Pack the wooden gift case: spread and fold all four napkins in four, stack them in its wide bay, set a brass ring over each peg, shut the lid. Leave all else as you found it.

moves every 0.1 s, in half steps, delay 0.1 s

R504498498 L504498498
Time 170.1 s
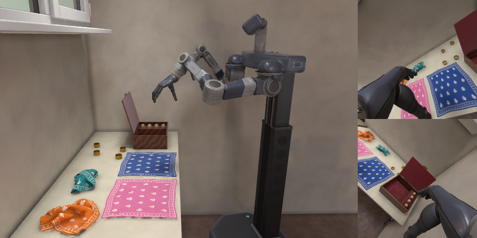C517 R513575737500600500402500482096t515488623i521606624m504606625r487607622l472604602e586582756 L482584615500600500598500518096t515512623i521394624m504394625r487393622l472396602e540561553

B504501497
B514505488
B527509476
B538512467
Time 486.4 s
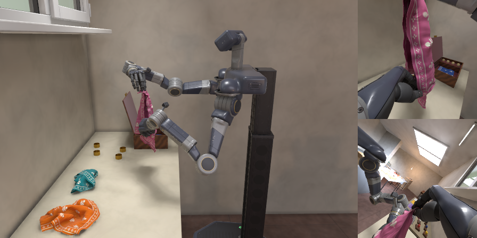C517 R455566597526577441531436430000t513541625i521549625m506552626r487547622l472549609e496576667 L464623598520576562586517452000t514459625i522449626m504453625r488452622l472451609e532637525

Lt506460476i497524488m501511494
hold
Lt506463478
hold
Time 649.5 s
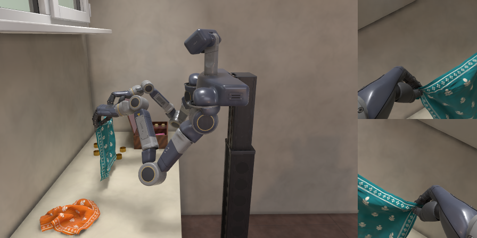C517 R407598617451583473416447491000t516546623i523553626m505549626r488547622l473549609e500626663 L409598553450583524585553494000t515458625i522447626m506453624r488453622l472451609e476634498

R489498474 L490498473500498500500 B493490497
R488498473 L490496473 B493490497
R485498472500498500500e477486499 L488498473 B493490497
R484498470 L486500469500498500500 B492489496
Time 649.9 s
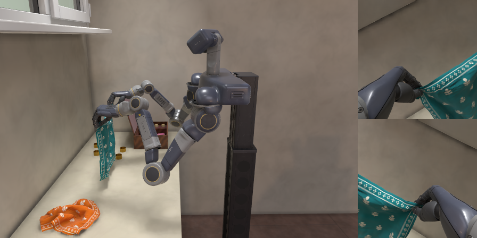C517 R407598617451583473416447491000t516546623i523553626m505549626r488547622l473549609e499625666 L409598553450583524585553494000t515458625i522447626m506453624r488453622l472451609e480634501

R483498468 L487500466 B492489496
R483498468 L487498468 B492488496
R483498468500498500500 L487498466501498502500e503498480 B491488497
R481500465 L485498467e503498480 B491487497
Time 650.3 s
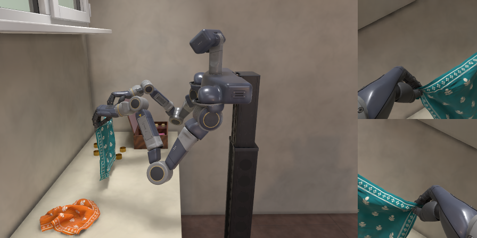C517 R407598617451583474416447491000t516546623i523553626m505549626r488547622l473549609e499623670 L409598553450583524585553494000t515458625i522447626m506453624r488453622l472451609e484634503

R481498465 L487498466500498500500 B491487496
R481498465501498502500 L486498465500498500500 B491487495
R479498466 L483500464500498500500 B490487496
R480498463500498500500 L482498462 B490487496
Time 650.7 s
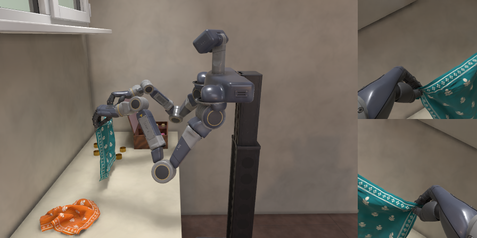C517 R407598617451583474416447490000t516546623i523553626m505549626r488547622l473549609e498621674 L409598553449583524585553494000t515458625i522447626m506453624r488453622l472451609e488634507

R480498463 L485498463500498500500 B490486496
R480498463 L485498463 B490486495
R478498464501498502500 L483500464500498500500 B490486496
R478498464e475484486 L483498464500496500500 B490486496
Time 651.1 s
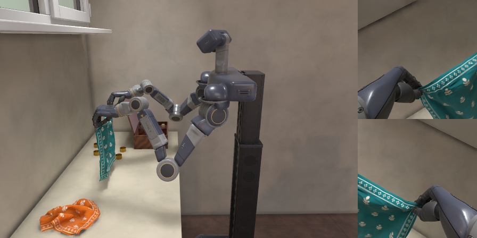C517 R407598617451583474416447491000t516546623i523553626m505549626r488547622l473549609e498619676 L409598553450583524585553494000t515458625i522447626m506453624r488453622l472451609e492634511

R479498461500498500500 L484498461 B490486496
R479498461 L484498461 B490486495
R480498463 L483500464501498502500 B490486495
R481500465498498501500 L483498464 B490486496
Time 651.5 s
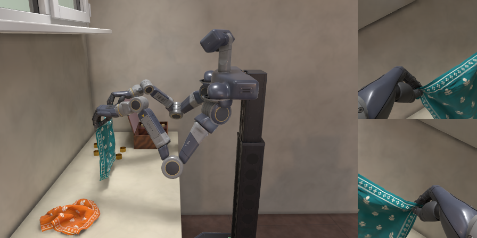C517 R407598616451583474416447490000t516546623i523553626m505549626r488547622l473549609e498616679 L409598552450583524585553495000t515458625i522447626m506453624r488453622l472451609e496633515

R479500466 L485498463500498500500 B490486496
R479498466501498502500 L486498465500498500500 B490486496
R481496465 L484498466 B491487496
R481498465500498500500 L484498466500498500500 B491487496
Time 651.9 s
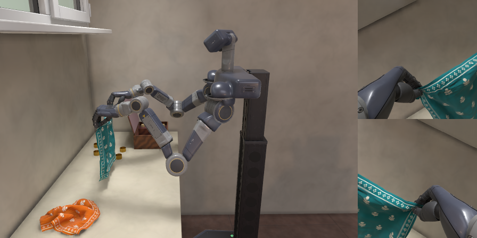C517 R407598617451583473416447490000t516546623i523553626m505549626r488547622l473549609e499614681 L409598552449583524585553495000t515458625i522447626m506453624r488453622l472451609e500632519

R481500465 L484500466500496500500 B491487496
R482498466e479484482 L485500467 B491488496
R484496470 L488498470 B491488496
R484498470500498500500 L487498468500498500500 B491488496
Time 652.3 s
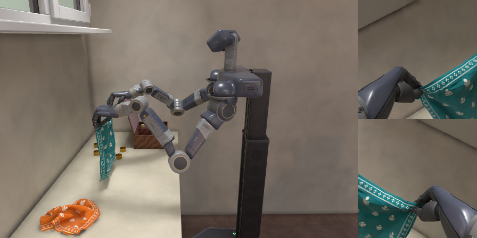C517 R407598616451583473416447490000t516546623i523553626m505549626r488547622l473549609e500611683 L409598552449583524585553495000t515458625i522447626m506453624r488453622l472451609e503631523

R484498470 L488498470 B492489497
R485498472 L488498473e497490486 B492489497
R485500472501498502500 L488500473500498500500e499492485 B493489497
R487498475 L489498474 B493490497
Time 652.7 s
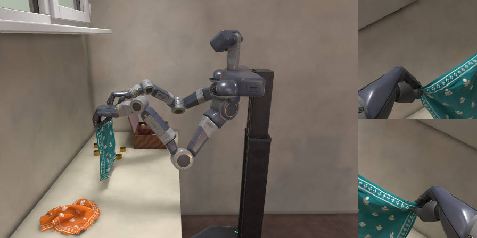C517 R407598616451583474416447490000t516546623i523553626m505549626r488547622l473549609e501609683 L409598552450583524585553495000t515458625i522447626m506453624r488453622l472451609e506629525

R489498479 L490496478 B493491497
R488498477 L490498478501498502500 B494492497
R489498479498498501500 L493498479 B494492497
R490498481 L492500481 B495492498
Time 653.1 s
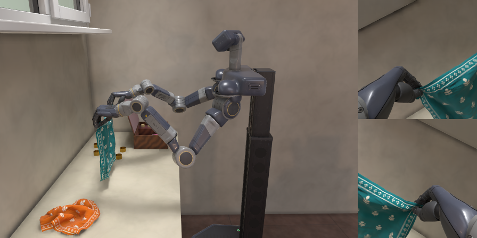C517 R407598616451583474416447490000t516546623i523553626m505549626r488547622l473549609e502607684 L409598552449583524584553495000t515458625i522447626m506453624r488453622l472451609e508628528

R492500484 L493498483 B495493498
R492498486 L494498485500498500500 B496494498
R493498488 L495498487 B496494498
R495498487 L496498488 B496495499
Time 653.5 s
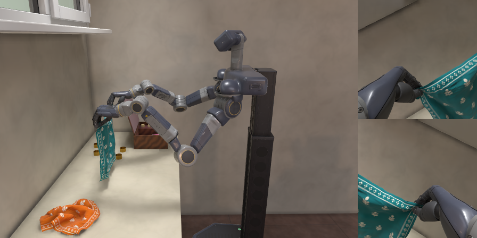C517 R407598616451583473416447490000t516546623i523553626m505549626r488547622l473549609e503606684 L409598552449583524585553495000t515458625i522447626m506453624r488453622l472451609e509627530

R497500490 L497498490 B497496499
R498498492 L498498492 B497497499
R498498492500498500500 L498498492 B498497499
hold
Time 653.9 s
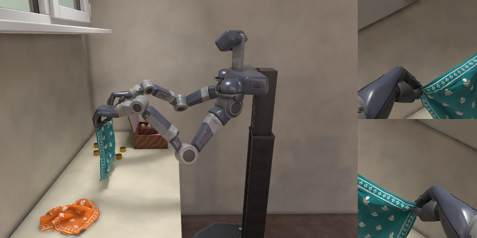C517 R408598616451583473416447490000t516546623i523553626m505549626r488547622l473549609e504605684 L409598552449583524585553495000t515458625i522447626m506453624r488453622l472451609e510627531

R502498499 L501498497 B499499499
R500498500
hold
hold
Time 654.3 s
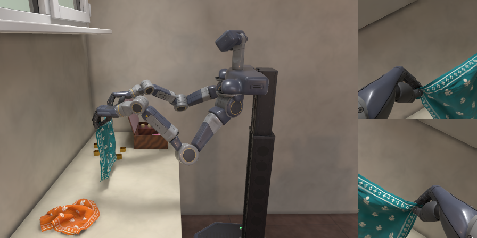C517 R408598616451583473416447490000t516546623i523553626m505549626r488547622l473549609e504605684 L409598552449583524585553495000t515458625i522447626m506453624r488453622l472451609e510627532

hold
hold
hold
hold
